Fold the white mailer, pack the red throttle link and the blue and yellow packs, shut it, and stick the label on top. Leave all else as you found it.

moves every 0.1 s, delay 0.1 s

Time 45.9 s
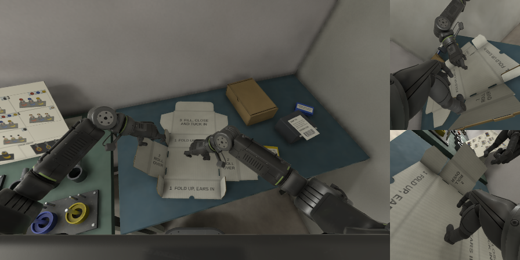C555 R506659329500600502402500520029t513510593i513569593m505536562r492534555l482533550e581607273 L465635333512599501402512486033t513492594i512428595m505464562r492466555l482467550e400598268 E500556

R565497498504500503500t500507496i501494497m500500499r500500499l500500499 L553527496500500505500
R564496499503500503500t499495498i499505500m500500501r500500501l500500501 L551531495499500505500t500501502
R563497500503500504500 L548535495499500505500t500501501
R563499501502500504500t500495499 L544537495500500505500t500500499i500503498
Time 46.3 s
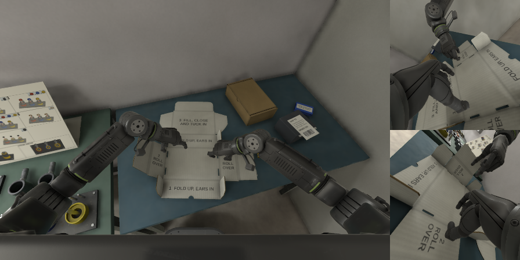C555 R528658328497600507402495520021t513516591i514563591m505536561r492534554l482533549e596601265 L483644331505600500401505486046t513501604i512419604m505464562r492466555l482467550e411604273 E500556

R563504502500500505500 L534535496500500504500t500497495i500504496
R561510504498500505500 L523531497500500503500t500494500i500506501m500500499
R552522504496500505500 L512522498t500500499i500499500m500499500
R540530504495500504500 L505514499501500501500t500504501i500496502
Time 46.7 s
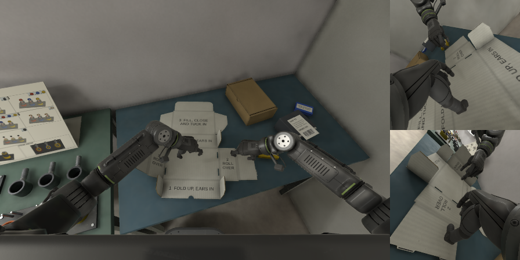C555 R551659329490599508403489520028t513511591i513567592m505536562r492534555l482533550e606595259 L496657330500600499401500486041t513498602i512424602m505464562r492466555l482467550e423609275 E500556

R523529502 L501508499t500505501i500495501m500500501
R509522500498500501500 L500508499
R502512499 L500511499
R499505498 L499515498
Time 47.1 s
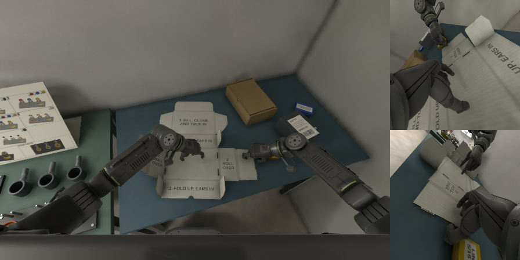C555 R562669330486599503403486521028t513511590i513567592m505536562r492534555l482533550e603598260 L498661330499600500401499487048t513502603i512419604m505463563r492466555l482467550e425610275 E500556

L499520499
L499522499
L500516500
hold
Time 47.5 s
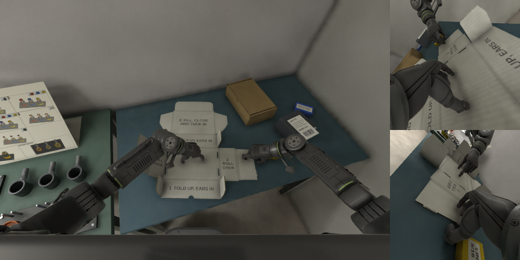C555 R562670330486599503403486521028t512511590i513567592m505536562r492534555l482533550e602598261 L498667330500600500401500487048t513502604i513419604m505464563r492466555l482467550e427611275 E500556

L498511499
Rt501499501
hold
R499501501t501499500 Lt501499501
R495501501
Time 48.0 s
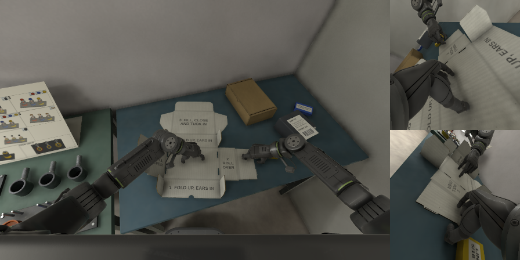C555 R562670330486599503403486521028t513511591i513567592m505536562r492534555l482533550e602599262 L499667331500600501401500487048t512503603i512420604m505464563r492466555l482467550e428611276 E500556

R490500502 Li501499501
R488500502t501500500
R490499501
R494497501 L498511499
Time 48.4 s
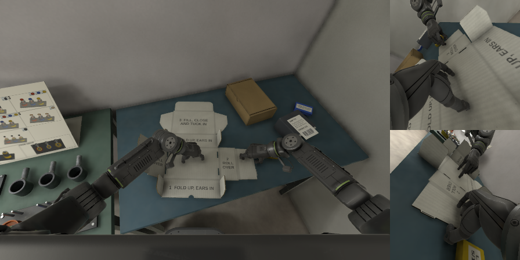C555 R559670331486599503403486521028t513511591i513567592m505536562r492534555l482533550e601599263 L499667331500600501401500487048t513503604i512420605m505464563r492466555l482467550e427611276 E500556

R496494501 L498511499499500502500t500499500
R496489501 Li501498499
R495485500t500502499
R493481500t500503499
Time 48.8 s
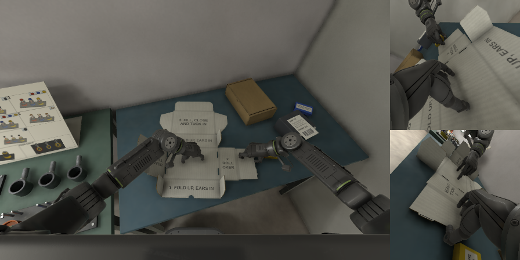C555 R558667331486599503403486521030t513509591i513567592m505536562r492534555l482533550e602598262 L498667331500600500401500487048t513503604i513420605m505464563r492466555l482467550e427611276 E500556

R490478501 Li501497500
R485477501t500504499 Lt500498500
R481477501t500504498 Lt500497500
R485483501t500505498
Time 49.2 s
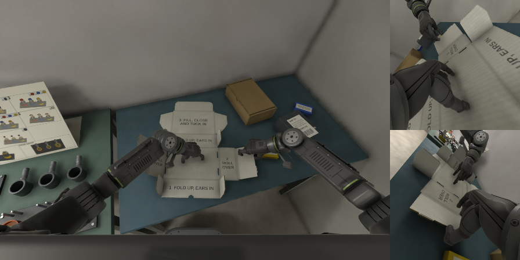C555 R555660331487599503403486521030t513509591i513567592m505536562r492534555l482533550e604596262 L498667331500600500401500486048t513503604i513420605m505464563r492466555l482467550e427611276 E500556

R493491501t500505498
R508505501
R520517501
R524526500t500499500 Li500498500
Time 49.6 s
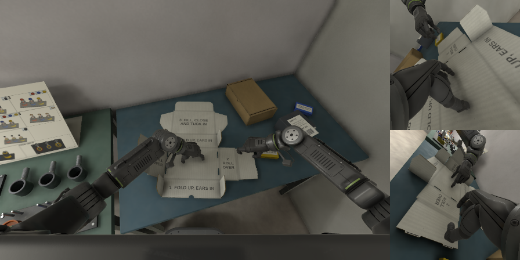C555 R555658331486599503403486521026t513514590i513567592m505536562r492534555l482533550e606595261 L499667331500600500401500486048t513502604i513419604m505464563r492466555l482467550e428611276 E500556

R521531500t500498501
R513529500t500497501
R506523500
R501514500 Li500499500
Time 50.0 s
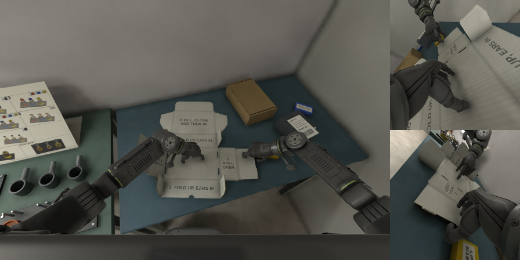C555 R562668331486599503403485521028t513511591i513567592m505536562r492534555l482533550e603598262 L498667331500600500401500487048t513502604i513419605m505464563r492466555l482467550e427611276 E500556

Lt499499500
R500502501
Lt499500500
hold
R499501501
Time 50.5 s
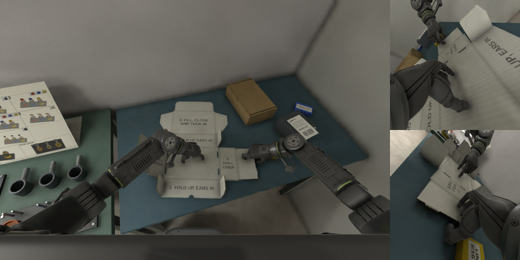C555 R562670331486599503403486521028t513511591i513567592m505536562r492534555l482533550e602599262 L499667331500600500401500487048t513502604i512419605m505464563r492466555l482467550e428611276 E500556

R495501501t499500500
R491500501 Lt500499500
R487500501 Li501499500
R486499501
